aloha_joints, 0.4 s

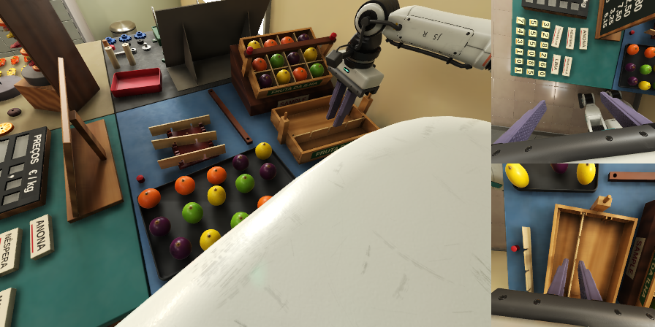R joints 113 99 -116 97 -93 87 -70, 327 -572 80, 0 1 -100, 93 -36 0, 23. L joints 129 57 -104 117 117 -98 59, 364 249 279, 0 0 -100, 0 -100 0, 128. Torso joints 348. Base. Head -42 52. Camera 126 -50 510, 46 -41 -79, -67 -74 0
[2.256, 1.002, -1.811, 2.034, 2.048, -1.717, 1.025, 1.00, 1.973, 1.722, -2.022, 1.695, -1.630, 1.521, -1.218, 0.18, 0.348, 0.000, 0.000, 0.000, -0.732, 0.908]

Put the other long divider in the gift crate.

[2.255, 1.002, -1.811, 2.033, 2.048, -1.717, 1.025, 1.00, 1.985, 2.011, -1.908, 1.900, -1.718, 1.671, -1.381, 0.18, 0.348, 0.000, 0.000, 0.000, -0.730, 0.908]
